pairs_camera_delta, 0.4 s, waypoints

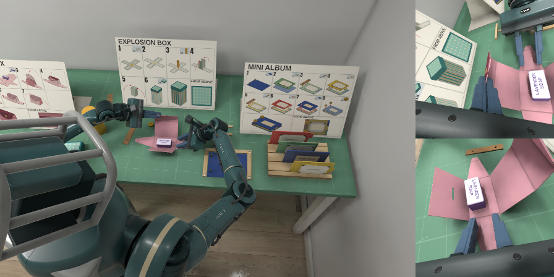R -115 16 1215, -73 27 63, 12 -85 51, 26. L -205 -96 1184, 80 2 59, -9 99 9, 0. Base. Camera 1056, -3 -52 -85

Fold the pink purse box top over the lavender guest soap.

R: position x=+0 y=+4 z=+4 rotation rx=-0.3 ry=+0.5 rz=-0.3 | L: position x=+0 y=-3 z=-4 rotation rx=-13.1 ry=-1.3 rz=+1.3 grip=-1 | base forward=+0 left=+0 turn_left=+0.0
